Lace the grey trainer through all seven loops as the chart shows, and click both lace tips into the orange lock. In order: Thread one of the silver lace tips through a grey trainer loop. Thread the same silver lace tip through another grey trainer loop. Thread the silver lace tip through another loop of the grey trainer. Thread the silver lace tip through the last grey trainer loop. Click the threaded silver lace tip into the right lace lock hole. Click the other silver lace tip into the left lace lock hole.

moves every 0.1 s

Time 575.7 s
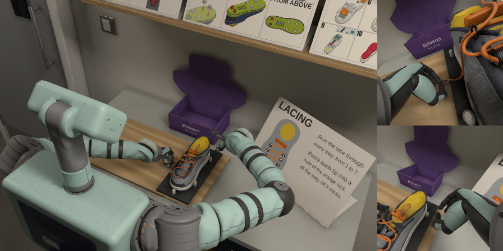C540 R528750505448584518547510588003t515528591i515551592m505536562e558698405 L483785517534594494483500402000t515465591i516450591m505463562e392729483

Lt499496500i499500500
Lt500500499i500501500
Lt500498498i500504499m500500499
Lt501497497i501506498m500500497
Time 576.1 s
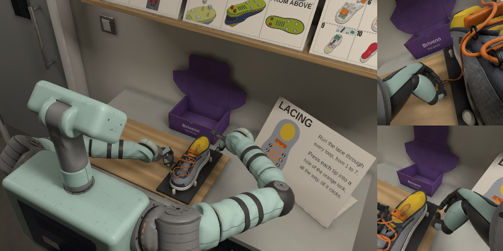C540 R528750505448584518547510588003t515528591i515551592m505536562e558698405 L483785517534594494483500402000t515463590i515450591m505463562e392729483

hold
Lt501495497i501506498m500500497
Lm500500497
hold
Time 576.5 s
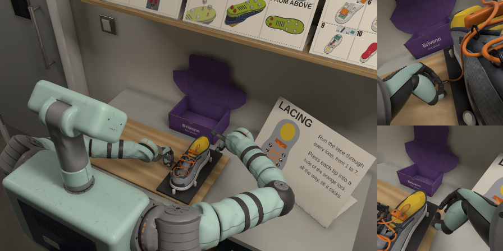C540 R528750505448584518547510588003t515528591i515551592m505536562e558698405 L483785517534594494483500402000t515463590i515451591m505463558e392729483

Lm500500497
L499500498
L498498498
L496496499m500500498
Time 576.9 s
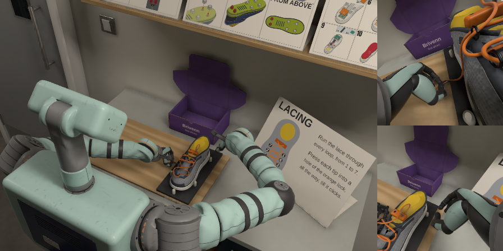C540 R528750505448584518547510588003t515528591i515551592m505536562e558698405 L483785517534594494483500402000t515463590i515451591m505463556e391729483

L495496499m500500498
L494496499t500497498i501504498m500500498
L493496499t500498499i500503499
L493495498m500500501
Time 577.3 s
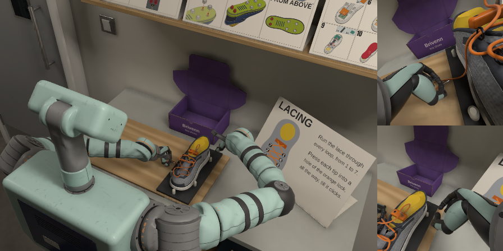C540 R528750505448584518547510588003t515528591i515551592m505536562e558698405 L481784517534594494483500402000t515464590i515451592m505463554e389729483

L493493498m500500502
L494492497t500497498
L495492497
L496492498
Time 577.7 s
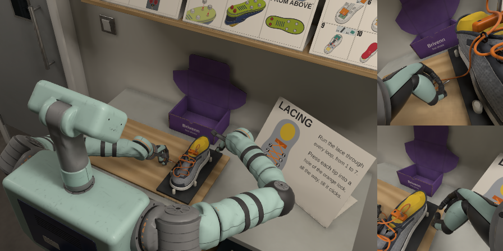C540 R528750505448584518547510588003t515528591i515551592m505536562e558698405 L478781516534594494483500402000t515464591i515452592m505463555e386728484

hold
hold
hold
hold
hold
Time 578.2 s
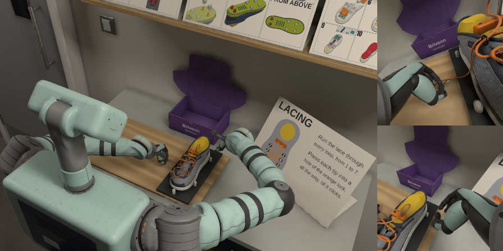C540 R528750505448584518547510588003t515528591i515551592m505536562e558698405 L477780516534594494483500402000t515464591i515452592m505463555e385728484

L499493499t500496498m500500501
L499488498t501495497i501504497m500500499
L500485499i501505497
L500483500501501500500m500499498
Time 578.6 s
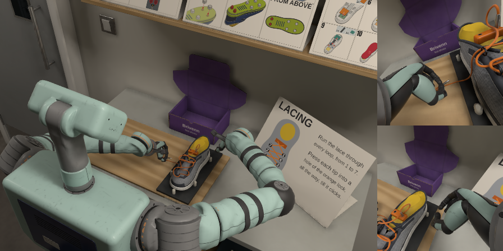C540 R528750505448584518547510588003t515528591i515551592m505536562e558698405 L477775516534594494482500402000t515464591i515452591m505463554e385727485

L501482500503503501500e499491506
L501481500506505501500e499490507
L501483500508508500500
L501486501510510500500
